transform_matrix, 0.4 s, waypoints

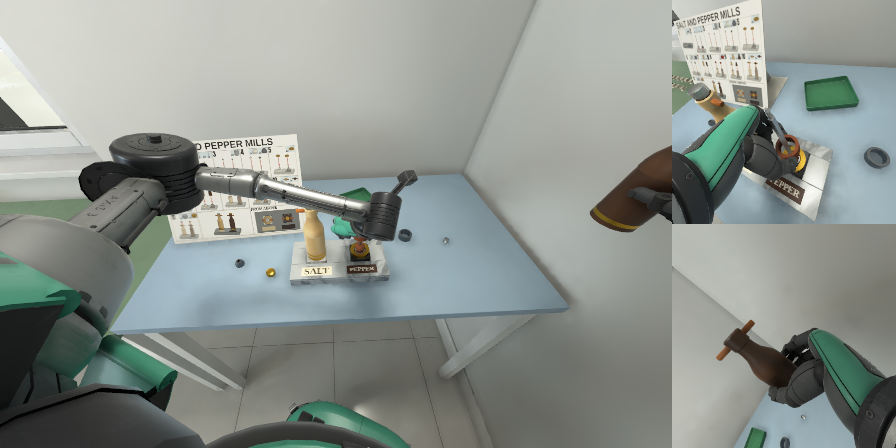R 486 -268 353, 70 70 -14, 71 -70 0, 47, tips 15 14 124, 21 75 125, 4 76 125, -12 75 121, -28 90 109. L 499 127 118, 35 -14 -93, -38 -93 0, 21, tips 15 -21 124, 16 -71 125, 7 -45 64, -10 -42 57, -22 -41 51. Base. Head 21 40. Camera 112 31 533, 66 28 -70, 36 -93 -3
right matrix: 0.097 0.712 0.696 0.486 0.101 -0.702 0.704 -0.268 0.990 0.002 -0.140 0.353; gripper: 0.047; thumb: 0.015 0.014 0.124; index: 0.021 0.075 0.125; middle: 0.004 0.076 0.125; ring: -0.012 0.075 0.121; little: -0.028 0.090 0.109
left matrix: 0.857 -0.376 0.351 0.499 -0.348 -0.926 -0.143 0.127 0.379 0.000 -0.925 0.118; gripper: 0.021; thumb: 0.015 -0.021 0.124; index: 0.016 -0.071 0.125; middle: 0.007 -0.045 0.064; ring: -0.010 -0.042 0.057; little: -0.022 -0.041 0.051
base: 0.000 0.000 0.000
head: 0.373 0.701

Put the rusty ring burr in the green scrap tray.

right matrix: 0.097 0.711 0.696 0.486 0.101 -0.703 0.704 -0.268 0.990 0.002 -0.140 0.352; gripper: 0.032; thumb: 0.015 0.031 0.121; index: 0.021 0.065 0.124; middle: 0.005 0.071 0.124; ring: -0.013 0.072 0.121
left matrix: 0.858 -0.376 0.349 0.499 -0.348 -0.927 -0.142 0.128 0.377 0.001 -0.926 0.205; gripper: 0.007; thumb: 0.016 -0.034 0.121; index: 0.017 -0.059 0.123; middle: 0.007 -0.045 0.063; ring: -0.011 -0.042 0.057; little: -0.021 -0.041 0.052
head: 0.372 0.701
